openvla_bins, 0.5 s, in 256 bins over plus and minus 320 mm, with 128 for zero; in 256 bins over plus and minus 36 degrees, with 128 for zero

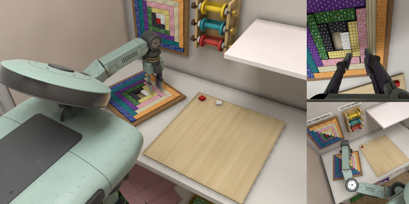R 7 -76 1477, 6 77 63, 85 -37 37, 35. Base. Camera 939, -6 -77 -63

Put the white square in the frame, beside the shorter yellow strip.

181 135 114 131 174 166 74 128 128 128
